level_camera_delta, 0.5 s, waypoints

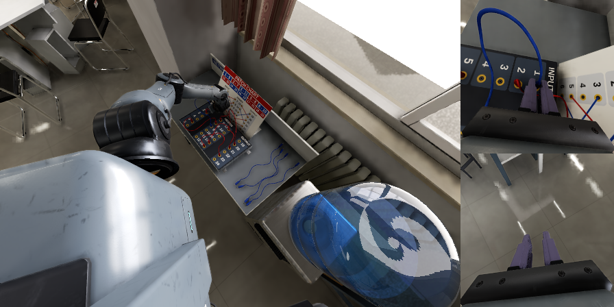R -430 925 -144, -51 86 -9, -29 -7 96, 24. L -127 861 674, -40 76 51, 78 0 62, 11. Base. Head 74 69. Camera 1746, 0 93 36, 100 0 0

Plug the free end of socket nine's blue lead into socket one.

R500500500 L500508500500500500490 B500500500
